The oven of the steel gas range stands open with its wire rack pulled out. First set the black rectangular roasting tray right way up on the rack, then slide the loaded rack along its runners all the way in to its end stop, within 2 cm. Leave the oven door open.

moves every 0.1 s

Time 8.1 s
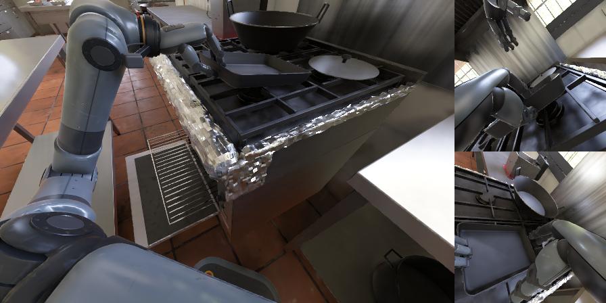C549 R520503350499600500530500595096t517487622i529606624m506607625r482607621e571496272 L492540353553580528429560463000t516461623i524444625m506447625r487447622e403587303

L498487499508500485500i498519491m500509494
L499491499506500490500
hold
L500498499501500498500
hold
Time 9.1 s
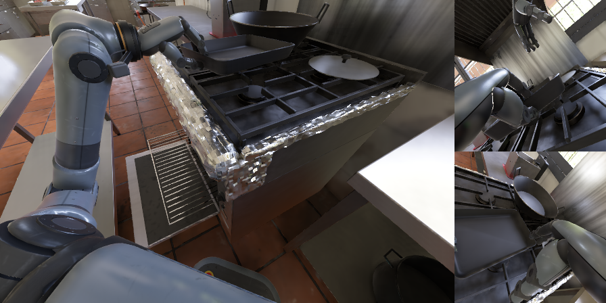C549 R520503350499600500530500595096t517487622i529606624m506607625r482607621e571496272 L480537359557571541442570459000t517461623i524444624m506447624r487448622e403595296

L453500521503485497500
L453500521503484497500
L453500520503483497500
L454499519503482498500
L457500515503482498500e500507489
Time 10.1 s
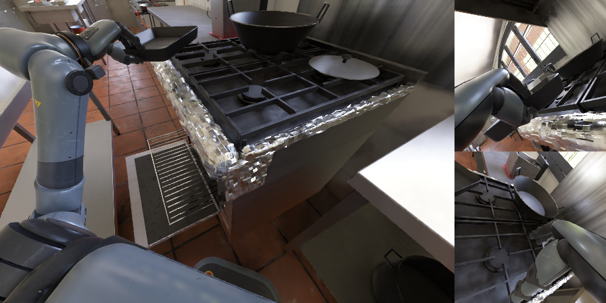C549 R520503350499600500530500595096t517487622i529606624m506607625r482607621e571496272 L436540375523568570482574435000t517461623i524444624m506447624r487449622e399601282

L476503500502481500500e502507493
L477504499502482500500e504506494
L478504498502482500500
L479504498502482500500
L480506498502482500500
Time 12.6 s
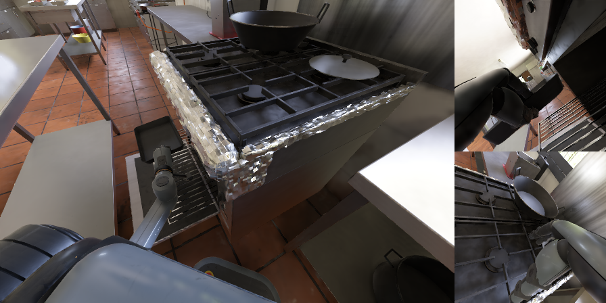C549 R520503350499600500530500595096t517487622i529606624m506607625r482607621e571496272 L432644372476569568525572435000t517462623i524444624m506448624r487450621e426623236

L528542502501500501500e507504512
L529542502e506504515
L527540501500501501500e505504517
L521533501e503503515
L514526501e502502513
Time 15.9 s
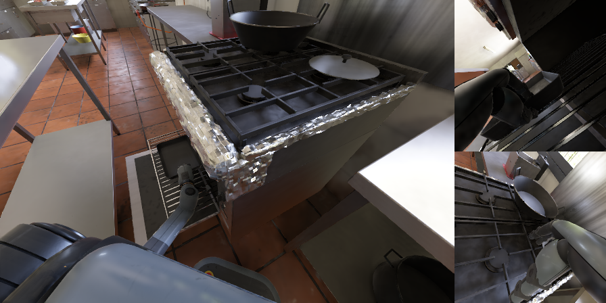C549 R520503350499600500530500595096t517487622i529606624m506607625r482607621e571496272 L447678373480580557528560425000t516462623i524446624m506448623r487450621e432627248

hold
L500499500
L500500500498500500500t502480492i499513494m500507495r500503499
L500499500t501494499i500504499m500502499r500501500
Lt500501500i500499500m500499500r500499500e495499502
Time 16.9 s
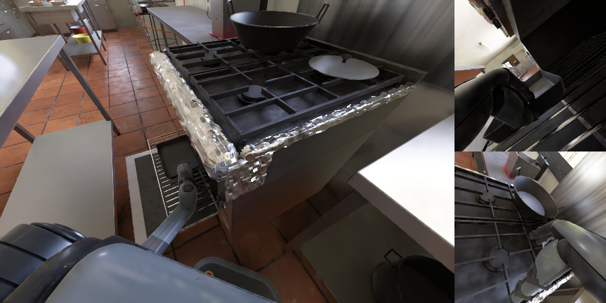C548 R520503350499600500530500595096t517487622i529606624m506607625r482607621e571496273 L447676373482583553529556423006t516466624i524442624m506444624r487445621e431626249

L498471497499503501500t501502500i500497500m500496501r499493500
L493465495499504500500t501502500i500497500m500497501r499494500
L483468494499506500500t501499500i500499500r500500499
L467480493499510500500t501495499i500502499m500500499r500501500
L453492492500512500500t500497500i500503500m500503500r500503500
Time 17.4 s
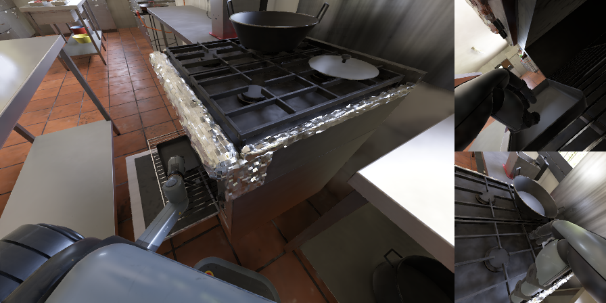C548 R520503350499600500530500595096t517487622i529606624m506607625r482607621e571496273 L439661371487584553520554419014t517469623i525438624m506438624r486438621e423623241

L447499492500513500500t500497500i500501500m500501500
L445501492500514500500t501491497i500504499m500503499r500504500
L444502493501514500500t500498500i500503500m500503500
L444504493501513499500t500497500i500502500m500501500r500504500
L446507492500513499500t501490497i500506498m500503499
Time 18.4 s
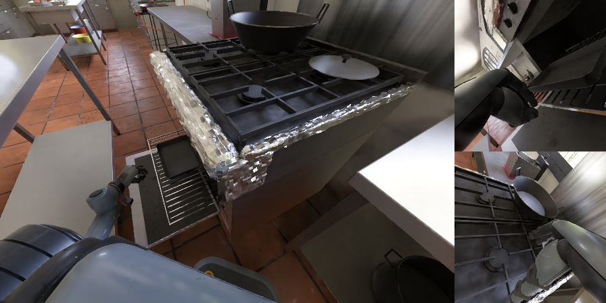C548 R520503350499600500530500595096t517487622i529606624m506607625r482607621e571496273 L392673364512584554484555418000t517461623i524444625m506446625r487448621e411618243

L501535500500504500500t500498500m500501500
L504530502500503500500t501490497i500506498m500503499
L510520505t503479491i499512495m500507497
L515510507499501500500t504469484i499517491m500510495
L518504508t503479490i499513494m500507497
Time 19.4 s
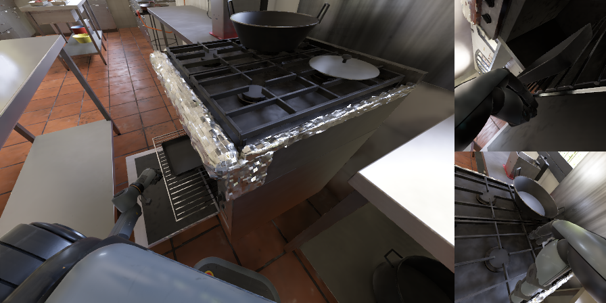C548 R520503350499600500530500595096t517487622i529606624m506607625r482607621e571496273 L408687372515584553480554419000t516458622i524448624m506449624r487448621e420623254

L543499522t500499499
L544499523m500501500
R500500500 L543499522
L542500522
L542500522
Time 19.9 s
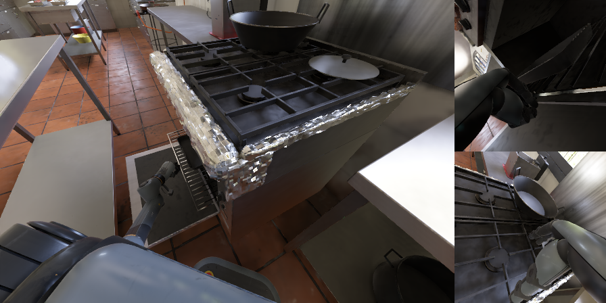C548 R520503350499600500530500595096t517487622i529606624m506607625r482607621e571496273 L430687383515584553480555419000t516459622i524448624m506449624r487448621e429626260

L543500522
L542500521
L543500521
L543499521
L541500520
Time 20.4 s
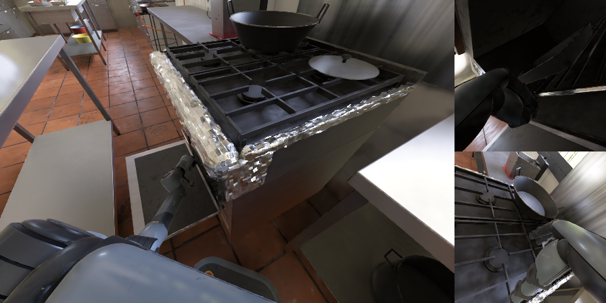C548 R520503350499600500530500595096t517487622i529606624m506607625r482607621e571496273 L452687395515584553480555419000t516459622i524447624m506449624r487448621e442626270

L533500517
L523500512
L512499506t501498500i500501500
hold
hold
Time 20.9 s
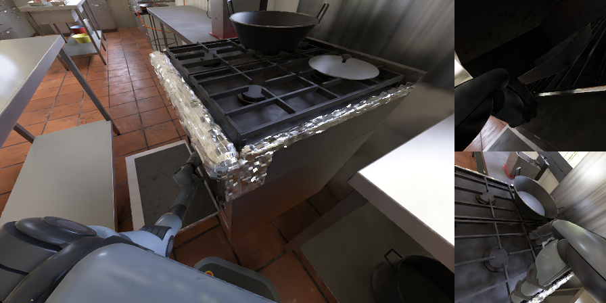C548 R520503350499600500530500595096t517487622i529606624m506607625r482607621e571496273 L463687400515584553480554419000t516459622i524447624m506449624r487448621e449625276

hold
hold
L502500501
L504500502
L505500503
L506500503
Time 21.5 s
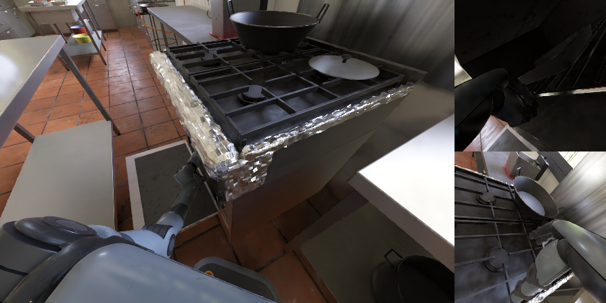C548 R520503350499600500530500595096t517487622i529606624m506607625r482607621e571496273 L464687401515584553480555419000t516459623i524448624m506449624r487448621e450625277

L506500503
L506500503
L506500503
L506500503
L506500503
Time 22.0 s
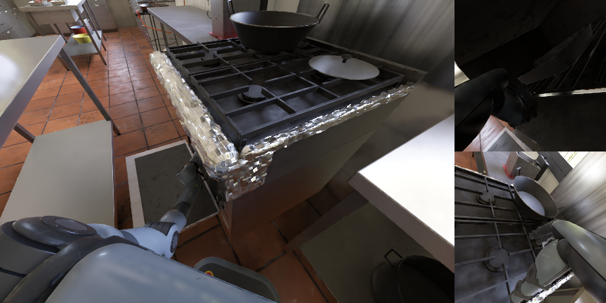C548 R520503350499600500530500595096t517487622i529606624m506607625r482607621e571496273 L466687402515584553480555419000t516459623i524449624m506449624r487448621e452624278

L507501503i500499500
L500500500t500497499
L500501499
L501500501
hold
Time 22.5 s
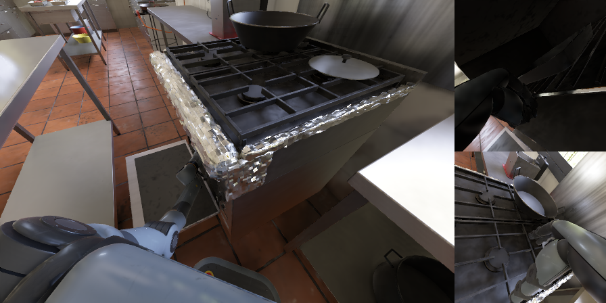C548 R521503350499600500530500595096t517487622i529606624m506607625r482607621e571496273 L466687402515584553480555419000t516459623i524448624m506449624r487448621e452624279

L502500500
hold
hold
L495500496t500504501i501493502m500494501r500494502
L484500490t500526504i502475505m500475505r498474505
L470498484t497546501i504461503m500455503r496452502
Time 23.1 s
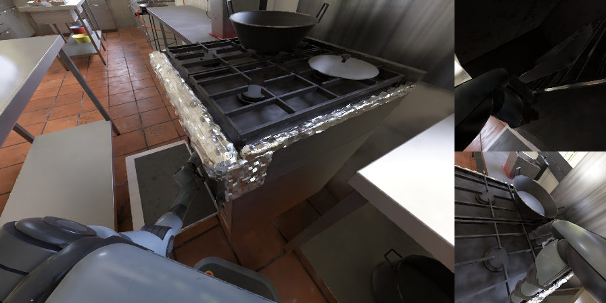C549 R520503350499600500530500595096t517487622i529606624m506607625r482607621e571496272 L461687399515584553480554419022t516472626i525432628m506435628r486433625e449625276

L462494479t500549498i504459499m500456500
L461490475t501533495i503472496r498475497
L463486473i502482495m500484496r499487496
L465483473r499492497
L466482473t501501500i500496498
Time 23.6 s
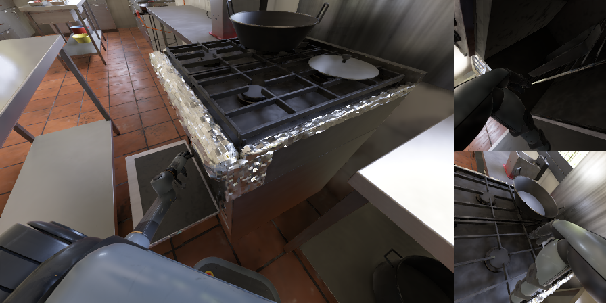C548 R520503350499600500530500595096t517487622i529606624m506607625r482607621e571496273 L441680386514584553480554419096t516513622i529394623m506394625r482394621e429626260

R501500500 L472485477i500499500
L479489483
R501500500 L487493490
hold
hold
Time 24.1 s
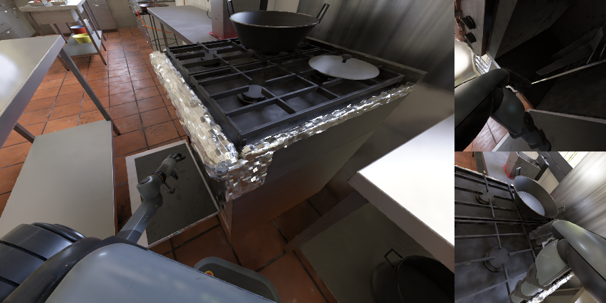C548 R520503350499600500530500595096t517487622i529606624m506607625r482607621e571496273 L433676379515584553479555419096t517513622i529394623m506393625r482393621e419623251

hold
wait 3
L499501501
hold
hold
hold
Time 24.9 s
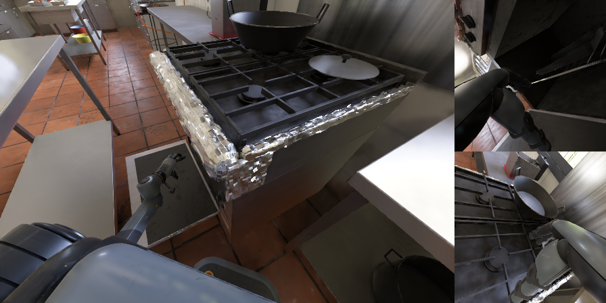C549 R520503350499600500530500595096t517487622i529606624m506607625r482607621e571496273 L433676379515584553479555419096t517513622i529394623m506393625r482393621e420623252

hold
hold
hold
hold
hold
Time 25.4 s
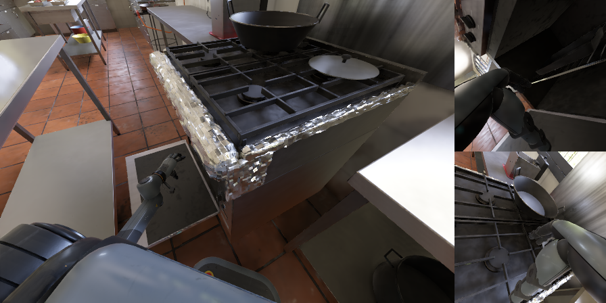C548 R520503350499600500530500595096t517487622i529606624m506607625r482607621e571496273 L433676379515584553479555419096t517513622i529394623m506393625r482393621e420623252

done
